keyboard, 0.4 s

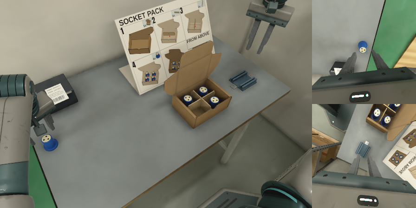R 369 512 683, 0 100 0, -82 0 58, 30. L -364 612 371, -20 97 16, -63 0 -78, 60. Base. Camera 694, 0 78 63, 100 0 0

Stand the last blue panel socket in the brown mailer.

L> d2 f36 w2
